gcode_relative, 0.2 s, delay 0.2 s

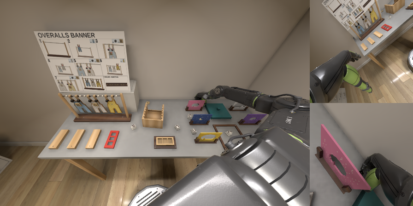R 423 -621 -2, 0 0 -100, 99 -12 0, 5, tips 18 31 107, 18 59 109, 6 43 74, -10 40 66, -21 39 60. L 327 482 240, 0 -1 -100, -81 58 -1, 96, tips 15 12 123, 21 -106 124, 4 -106 125, -13 -107 122, -28 -104 102. Base. Head -30 44. Camera 92 -41 563, 63 -36 -69, -49 -87 0

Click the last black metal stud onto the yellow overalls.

T1 G91 G1 X0.0 Y0.0 Z0.0 A0.0 B0.0 C0.0 S0.2
T1 M100 (thumb) 0.2 4.0 -1.5
T1 M100 (index) 1.1 -3.1 -1.9
T1 M100 (middle) 0.1 -0.2 -1.9
T1 M100 (ring) 0.0 0.0 -2.3
T1 M100 (little) -0.2 0.4 -1.9
